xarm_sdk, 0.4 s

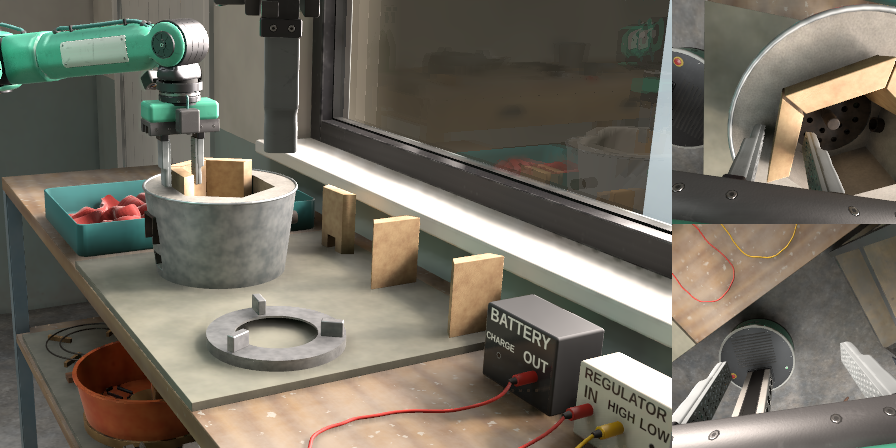R 496 -294 399, 0 0 -100, 0 -100 0, 110. L 354 485 171, 0 0 -100, 91 41 0, 38. Base. Camera 488 -933 507, 8 96 -28, 100 -7 3
right.set_servo_cartesian([496.4, -293.6, 398.9, -180.0, 0.1, 0.0])
right.set_gripper_position(850)
left.set_servo_cartesian([354.1, 485.3, 170.7, 179.7, 0.0, 114.5])
left.set_gripper_position(297)
base.move(0.0, 0.0, 0.0)

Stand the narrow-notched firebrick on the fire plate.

right.set_servo_cartesian([496.3, -293.5, 399.1, -179.9, 0.2, 0.0])
left.set_servo_cartesian([354.9, 485.6, 186.9, 179.8, 0.0, 114.8])
